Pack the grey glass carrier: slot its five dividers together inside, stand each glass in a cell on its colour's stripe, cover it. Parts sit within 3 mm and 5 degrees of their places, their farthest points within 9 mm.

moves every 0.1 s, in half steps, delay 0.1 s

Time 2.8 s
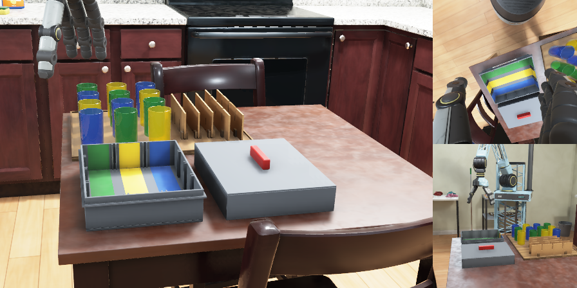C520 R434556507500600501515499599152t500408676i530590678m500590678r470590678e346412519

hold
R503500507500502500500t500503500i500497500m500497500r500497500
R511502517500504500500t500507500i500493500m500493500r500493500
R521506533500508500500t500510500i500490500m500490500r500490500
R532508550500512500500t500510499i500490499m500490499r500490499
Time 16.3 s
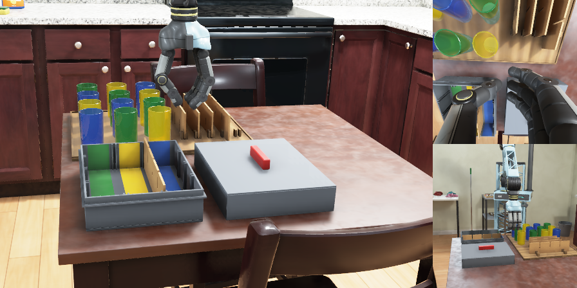C520 R485590570501600501597499525009t500482676i530515678m500515678r470515678e397446555

R533500613499500504500
R533498613498500503500
R533500613498500503500
R534500611499500504500
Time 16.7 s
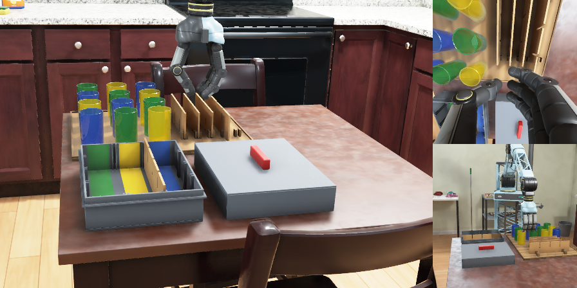C520 R492589593497600499597503525009t500482676i530515678m500515678r470515678e401454568

R534502609499500504500
R534504609
R530510606499500502500
R526518594
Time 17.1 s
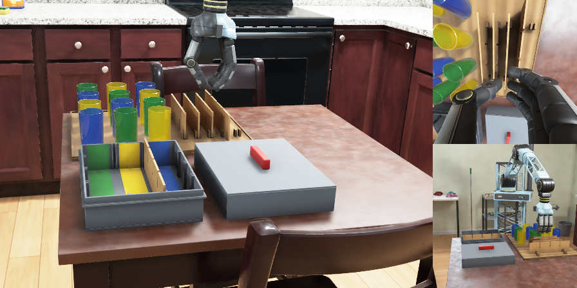C520 R499590616494600498597506525009t500482676i530515678m500515678r470515678e406466581

R520530564
R510532535
R504520512
hold
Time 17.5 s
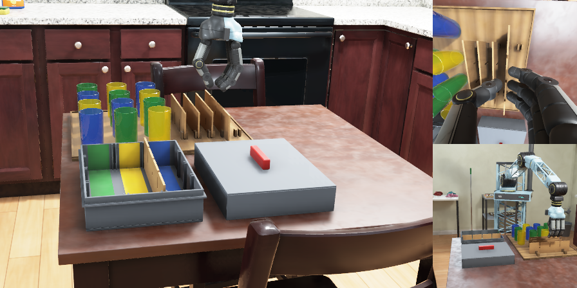C520 R503595630493600497597507525009t500482676i530515678m500515678r470515678e409479590

hold
hold
R501500498502500501500
hold
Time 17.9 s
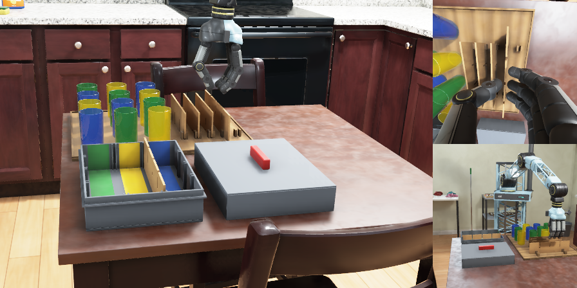C520 R503596631494600498597507525009t500482676i530515678m500515678r470515678e410479590

hold
R500516500
R500532500
R498544499
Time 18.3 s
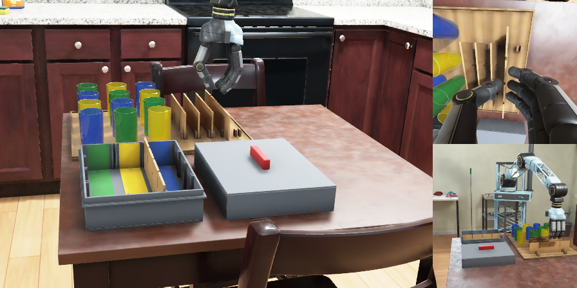C520 R503596631493600499597507525009t500482676i530515678m500515678r470515678e410480590

R498542499
R498536499
R501528498
R500516500
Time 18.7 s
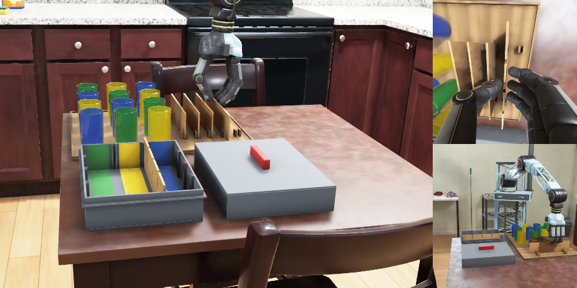C520 R503605631493600498597507525009t500482676i530515678m500515678r470515678e411485590

R500506500
hold
hold
Rt500503500i500497500m500497500r500497500
Rt500505500i500495500m500495500r500495500
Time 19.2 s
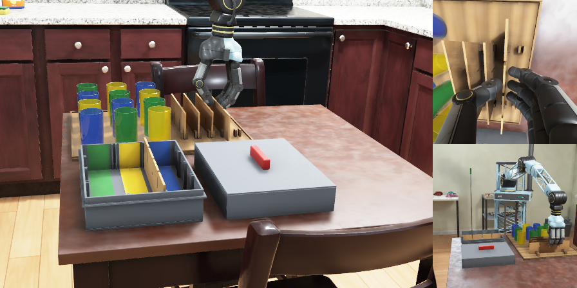C520 R503607631493600498597507525009t500482676i530515678m500515678r470515678e412486591

Rm500495500r500495500
Rt500505500i500495500m500495500r500495500
Rt500501500i500499500m500499500r500499500
Rt500506497i500498498m500497498r500497498
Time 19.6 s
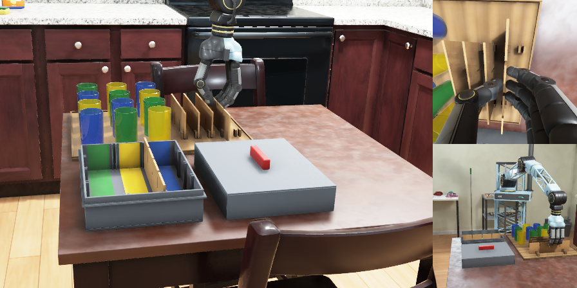C520 R503607631493600498597507525002t500486676i530511678m500511678r470511678e412486591

Rt500511494i500495497m500495497r500495497
R500496500t500514493i500493497m500493497r500493497
R500482500
R500462500r500493497
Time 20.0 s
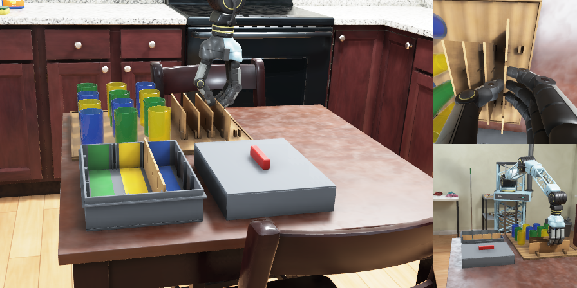C520 R503607631493600498597507525000t500488675i530510677m500510678r470510678e412486591

R498434499
R498412496
R497400493
R493406486
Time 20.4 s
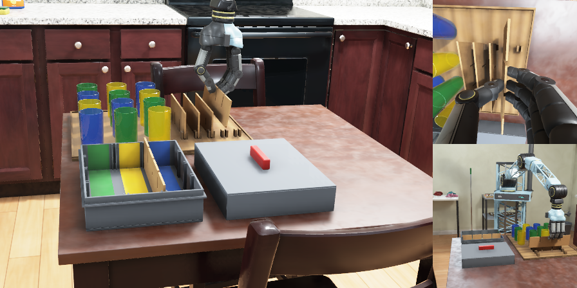C520 R503595631494600499597507525000t500488675i530510678m500510678r470510678e410479590

R484422463
R472440434500500500500
R460462409499500497500
R455478398e468418433
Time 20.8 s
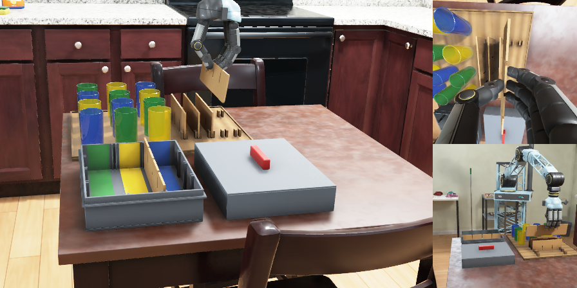C520 R500579623494600499597506525000t500488675i530510678m500510678r470510678e405465584

R453492394501500498500e469428431
R455498391502500497500
R453500390
R452498391499500497500
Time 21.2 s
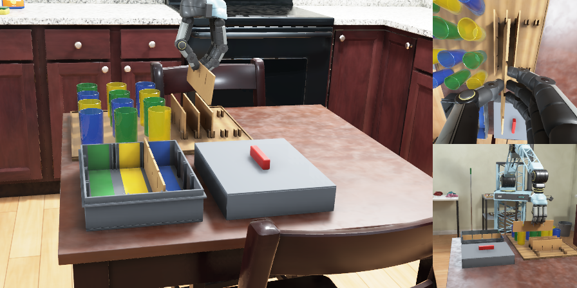C520 R491577602497600499597503525000t500488675i530510678m500510678r470510678e398449571

R455500391499500497500
R455500391501500496500
R454498393
R454498393501500496500
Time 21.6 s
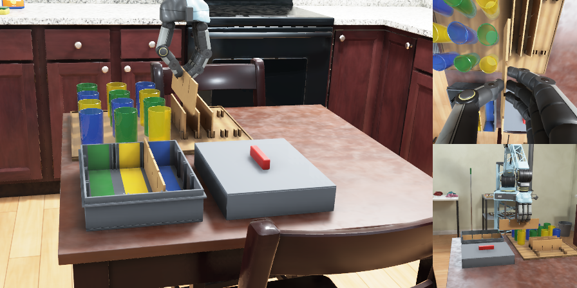C520 R482577580500600500597500525000t500488675i530510678m500510678r470510678e390438559

R454500393
R452500391501500496500
R453500390
R453500390501500498500
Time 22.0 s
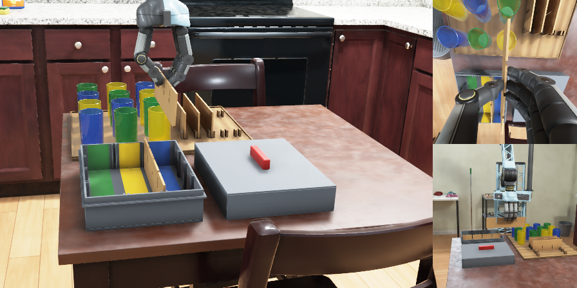C520 R472576558503600501597497525000t500488675i530510678m500510678r470510678e383431548

R455500391501500498500
R454502393501500496500
R454506393
R454516395499500497500
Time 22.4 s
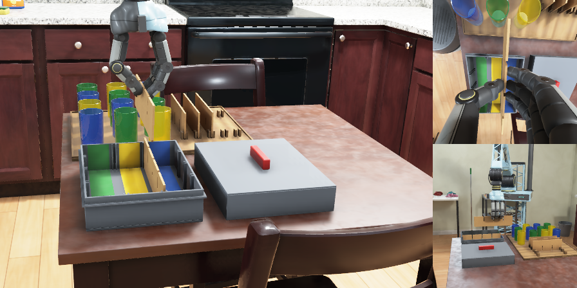C520 R463577536505600502597494525000t500488675i530510678m500510678r470510678e376426537

R463534408t500511495i500493497m500492497
R468550429
R482552459
R492546483
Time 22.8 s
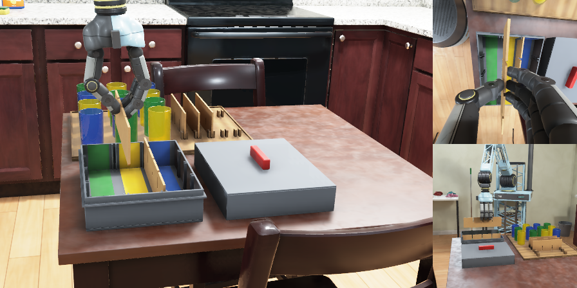C520 R455583517507600502596493525000t500488675i530510678m500510678r470510678e374427526

R499526497
hold
hold
hold
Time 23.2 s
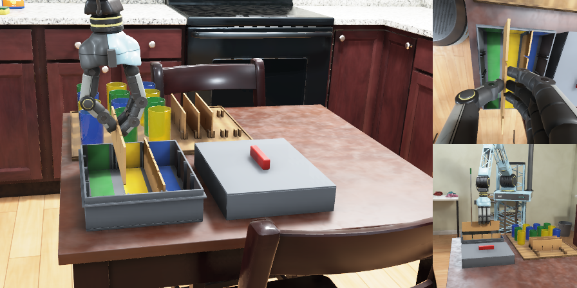C520 R454589515507600502596493525000t500488675i530510677m500510678r470510678e377430524

hold
R500508500502500497500
R500518500
R500524500502500497500
R502526501
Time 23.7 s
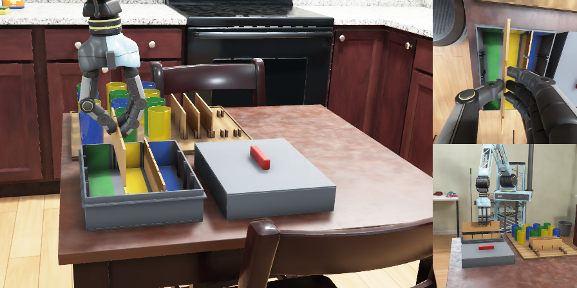C520 R454591515508600503596492525000t500488675i530510677m500510678r470510678e377431523

R500534500501500498500
R500546500
R498558503
R497562508
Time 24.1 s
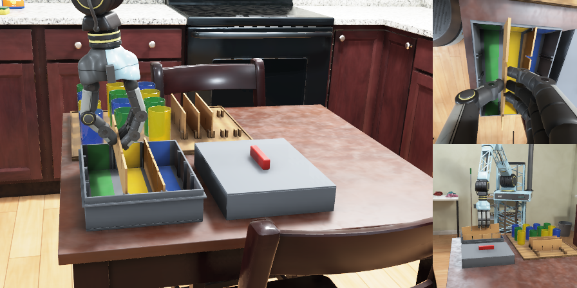C520 R455597514509600503596490525000t500488675i530510677m500510678r470510678e380434521

R498550506
R499542502
hold
R500516500
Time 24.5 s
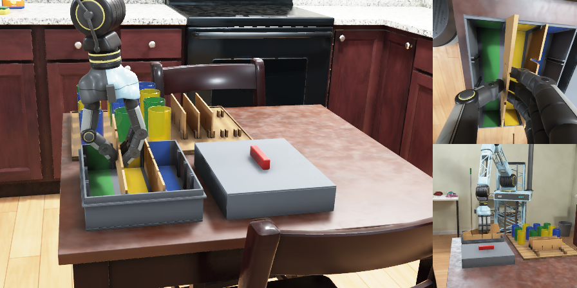C520 R454606515509600503596490525000t500488674i530510677m500510678r470510677e385439520

hold
hold
R500506500t500505498i500497499m500496498r500496499
R500502500500500500500t500501500i500499500m500499500r500499500
Rt500499500i500501500m500501500r500501500
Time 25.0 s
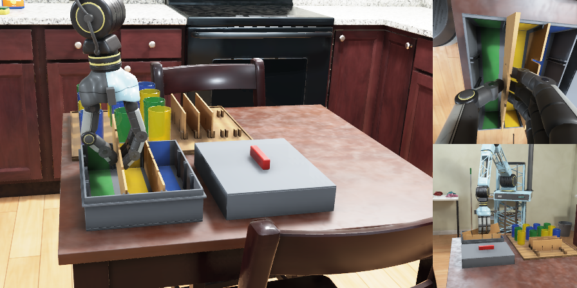C520 R454606515509600503596490525000t500488674i530510677m500510678r470510678e385440520

R500502500
R499494497508500503500t500499500i500501500m500501500r500501500
R502484494517500504500i500501500m500501500r500501500
R502476487521500504500t500499500i500502500m500502500r500502500
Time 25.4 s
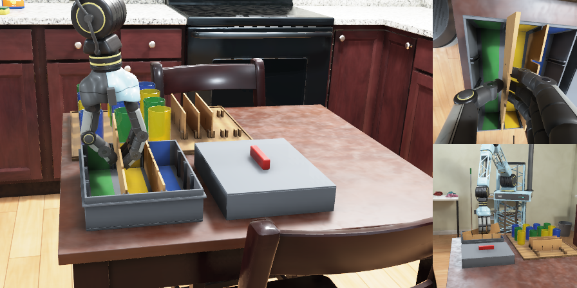C520 R454606515508599506596491525003t500486675i530512678m500512678r470512678e385440519

R502476489523500505500
R503474492523500505500
R503478492522500507500t500499500i500501500m500502500r500502500
R503484492514500504500i500501500
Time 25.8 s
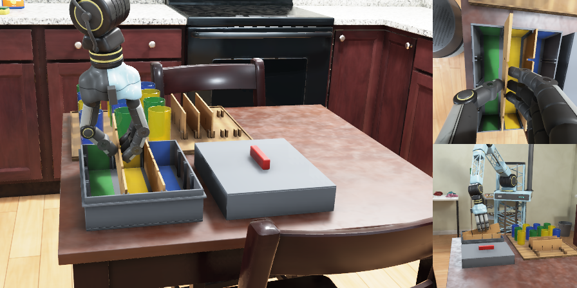C520 R455601513505598521597490523005t500485675i530513678m500513678r470513678e380442505

Rt500498501i500502500
R499500502m500501500
Rt500498501
hold
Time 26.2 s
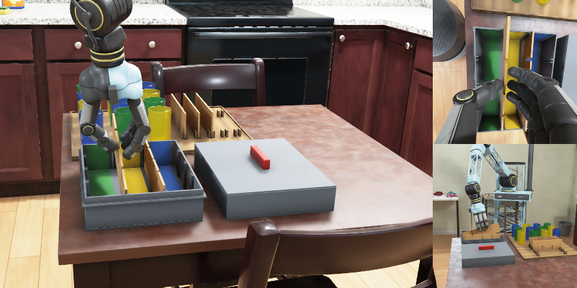C520 R455599513503597525597491523008t500484676i530515678m500515678r470515678e378443501

hold
Rt500502500i500499500m500498500r500499500
Rt500505500i500496500m500495500r500496500
hold
Rt500505500i500496500m500495500r500495500
Rt500501500i500496500m500499500r500495500
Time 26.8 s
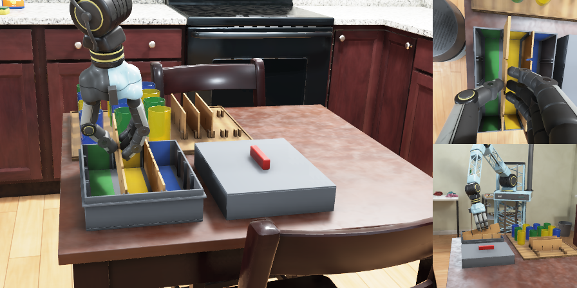C520 R455600513503597525597491523002t500486676i530513678m500512678r470512678e378443500

Ri500496500r500501500
Rt500504498i500499500m500497499r500499499
Rt500510496i500498499m500495498r500496498
R500498500498500499500t500515493i500495497m500492497r500493497
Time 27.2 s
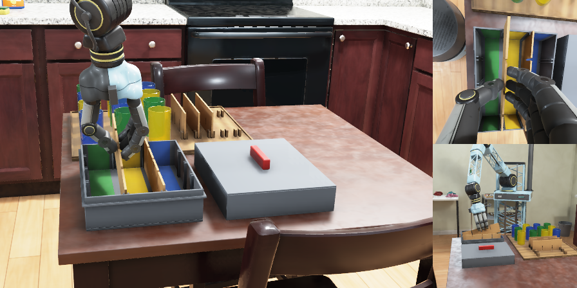C520 R455599513503597525597491523002t500486676i530511678m500511678r470511678e378443500

R501492498497500498500t500515493i500494497r500493497
R501484498494500498500i500493497m500492497r500493497
R501480498489500498500
R500480500488500497500
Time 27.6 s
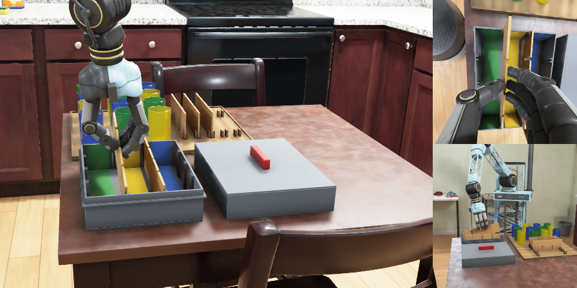C520 R455598513504597523597491523000t500488675i530511678m500510678r470510678e378441502

R499482504486500496500
R498484503488500497500
R499486504488500497500
R498490503491500499500
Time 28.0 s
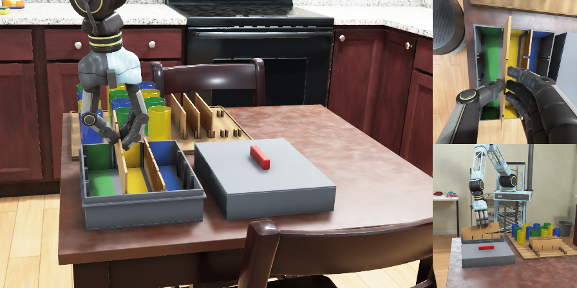C520 R455594513507599515597490524000t500488675i530511678m500510678r470510678e377436510

R501492503493500500500
hold
hold
R498500499
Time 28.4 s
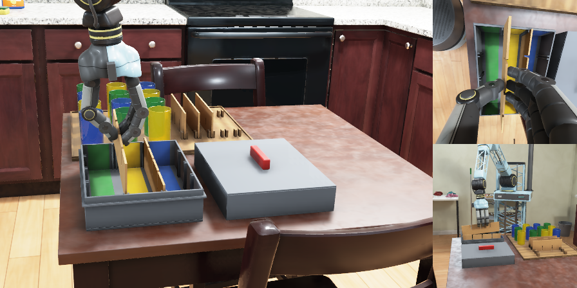C520 R455593513507599510596491525000t500488675i530511678m500510678r470510678e377434515

hold
hold
R498500499499500497500
R499500497499500494500
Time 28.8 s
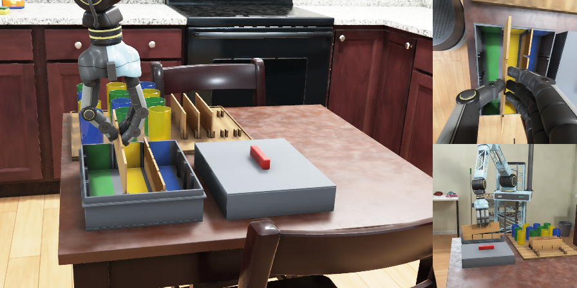C520 R455593513507599510597491524000t500488675i530511678m500510678r470510678e377434515

R498500499498500496500
R499502502497500498500
R499506502496500499500
R499506502496500499500
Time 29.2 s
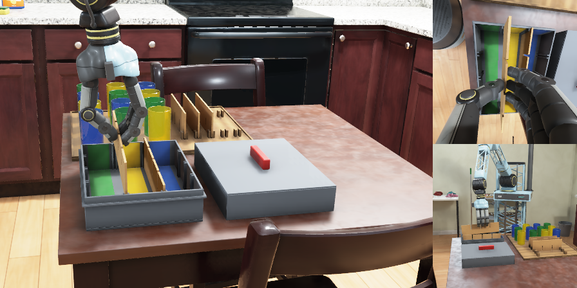C520 R455593513510599508596489525000t500488675i530511678m500510678r470510678e376433515

R499508504494500498500
R499510504
R499516504496500499500
R498524503497500498500
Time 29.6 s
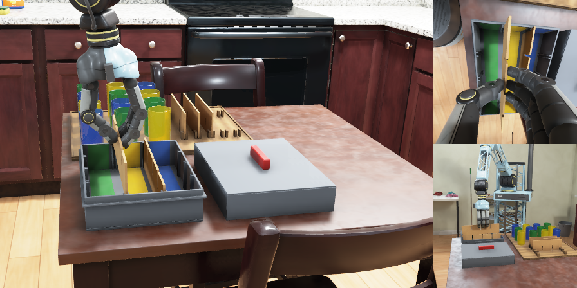C520 R455595514510599505596489525000t500488675i530511678m500510678r470510678e378433518

R499534504
R499540502
R500540500
R500536500
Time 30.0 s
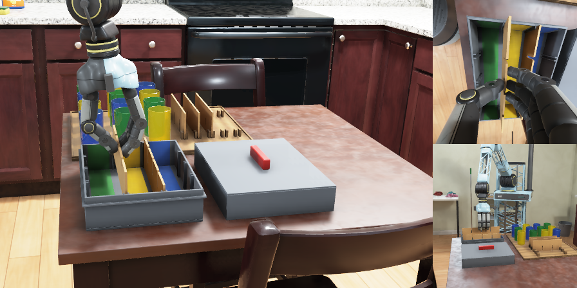C520 R455601514511599503596488525000t500488675i530511678m500510678r470510678e381436519

R499528502
R499522502
R500512500
hold
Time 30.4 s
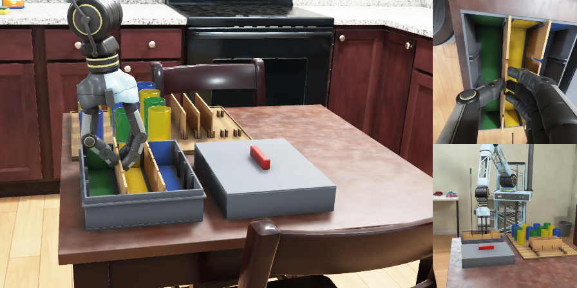C520 R455607514511599503596488525000t500488675i530511678m500510678r470510678e385440518

hold
R500502500
hold
Rt500507497i500496498m500496498r500497499
Rt500499500i500499500m500499500r500499500
Ri500501500m500501500r500501500
hold
Rt500499500i500501500m500501500r500501500
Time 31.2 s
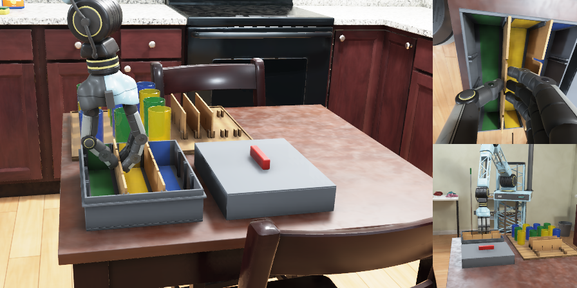C520 R455608514511599503596488525001t500487676i530511678m500511678r470511678e385440518

Ri500502500m500501500r500501500
R500490500t500497500i500504500m500504500r500504500
R500472500t500497500i500503500m500503500r500503500
R499448502i500501500m500503500
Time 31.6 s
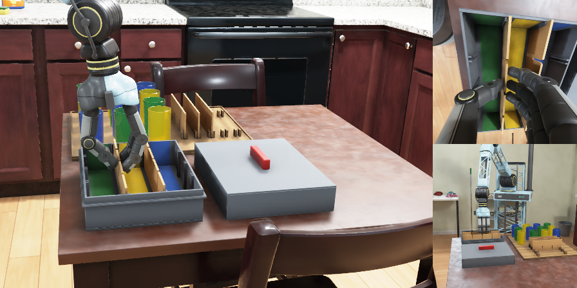C520 R455608514511599503596488525005t500485676i530514678m500513678r470513678e385440518

R498430506
R506426523499500502500t500499500
R519438551
R531460580499500504500i500501500
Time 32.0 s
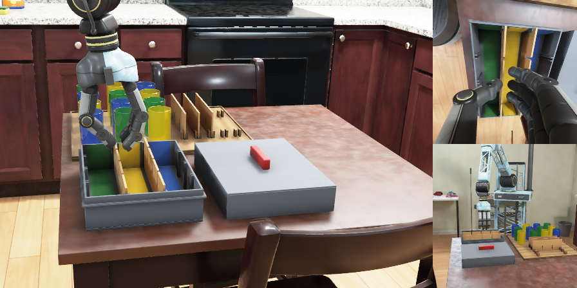C520 R455595516511599503596488525010t500483676i530515678m500516678r470515678e378433521

R536480601499500504500
R540492610498500506500
R541496616498500506500
R541500616498500506500
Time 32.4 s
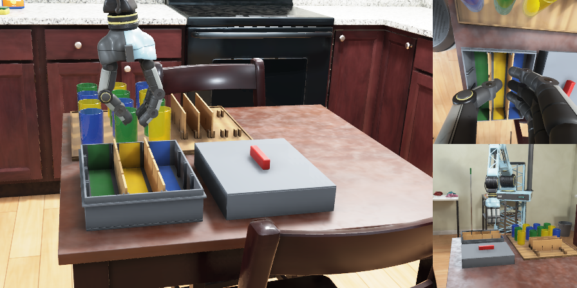C520 R462589534508600502596491525010t500483676i530516678m500516678r470515678e381431534

R540500613499500504500
R542500614499500504500
R542498614498500506500
R539500615498500506500
